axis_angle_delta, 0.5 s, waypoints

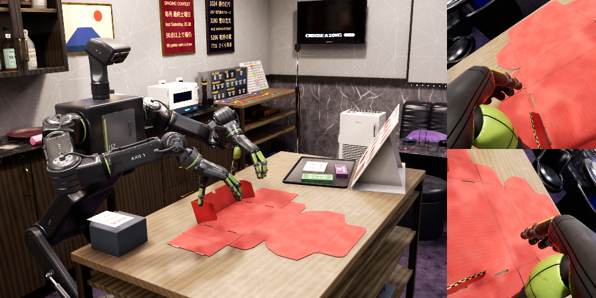R 568 -91 106, 8 9 -99, 74 66 11, 96, tips 15 -9 124, 21 102 125, 4 102 125, -12 103 122, -28 101 104. L 527 159 107, 7 -15 -99, -100 6 -8, 96, tips 15 9 124, 21 -103 125, 4 -102 125, -12 -102 122, -27 -98 105. Base. Camera 1269 -1194 592, -51 83 -25, 85 52 -3

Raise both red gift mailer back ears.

right position: 3.6 -4.6 -0.1; rotation: 0.18 -0.07 -0.98 20.2; gripper: 9.6; thumb: 0.0 0.0 0.0; index: 0.0 0.0 0.0; middle: 0.0 0.0 0.0; ring: 0.0 -0.1 0.0; little: 0.0 -0.1 0.1
left position: 6.7 7.0 -0.1; rotation: 0.14 -0.92 -0.37 10.0; thumb: 0.0 0.0 0.1; index: 0.0 0.1 0.0; middle: 0.0 0.0 0.0; ring: 0.0 0.0 0.0; little: -0.1 -0.4 -0.2
base: 0.0 0.0 0.0
